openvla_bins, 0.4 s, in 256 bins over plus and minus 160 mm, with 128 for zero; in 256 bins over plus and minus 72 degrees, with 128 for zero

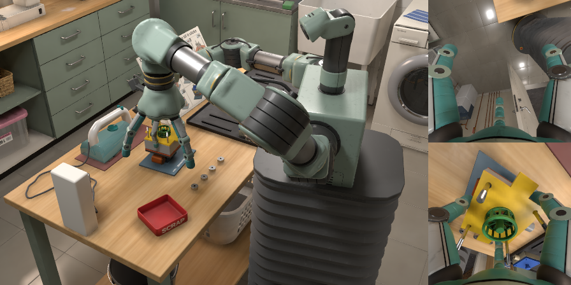R -181 -24 1715, 1 82 57, 43 -52 74, 108, tips 0 -57 147, 57 31 147, -56 31 147. L -106 7 1014, 1 82 57, 28 -55 79, 142, tips 0 82 147, 71 -41 147, -71 -41 147. Base. Camera 1060, 0 -82 -57

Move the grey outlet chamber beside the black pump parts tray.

128 100 108 128 128 128 167 128 128 128 128 128 128 129 129 127 128 128 128 128 128 128 255 128 128 128 128 128 128 128 128 128 128 128 128
